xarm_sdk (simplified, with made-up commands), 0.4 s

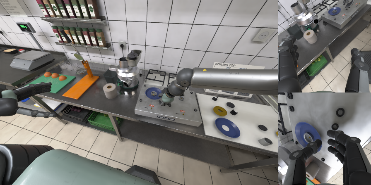R 599 -23 967, 44 16 -88, -82 -32 -47, 13, tips 0 -16 144, 23 15 147, 0 15 146, -23 14 146. L 279 478 1159, 73 -46 -51, -65 -70 -30, 126, tips 0 76 145, 23 -74 147, 0 -74 147, -23 -74 147. Base. Head 16 45. Camera 131 24 1474, 68 19 -71, 27 -96 0
right.set_servo_cartesian([598.9, -23.4, 966.5, -152.2, -0.4, -68.8])
right.set_gripper_position(90)
right.move_thumb(0.0, -16.1, 144.4)
right.move_index(23.0, 14.6, 146.7)
right.move_middle(0.0, 14.9, 146.1)
right.move_ring(-23.0, 14.2, 146.2)
left.set_servo_cartesian([279.1, 478.0, 1159.3, -149.7, -53.8, -68.5])
left.set_gripper_position(850)
left.move_thumb(0.0, 75.8, 144.9)
left.move_index(23.0, -74.1, 146.5)
left.move_middle(0.0, -74.1, 146.5)
left.move_ring(-23.0, -74.1, 146.5)
base.move(0.0, 0.0, 0.0)
head.move(15.5, 45.1)

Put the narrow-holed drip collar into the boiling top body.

right.set_servo_cartesian([573.4, -119.4, 968.9, -154.0, -0.4, -83.8])
right.set_gripper_position(96)
right.move_thumb(0.0, -16.9, 144.3)
right.move_index(23.0, 14.5, 146.7)
right.move_middle(0.0, 15.3, 146.0)
right.move_ring(-23.0, 14.6, 146.3)
left.set_servo_cartesian([279.4, 477.8, 1159.4, -149.6, -53.8, -68.5])
base.move(0.1, -0.1, 0.0)
